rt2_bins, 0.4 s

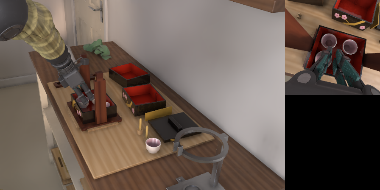R 580 50 941, 42 13 -90, 22 -97 -4, 14. Base. Camera 524 -967 1517, 23 84 -49, 97 -25 4

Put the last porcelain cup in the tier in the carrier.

0 120 103 158 127 129 128 223 128 128 128
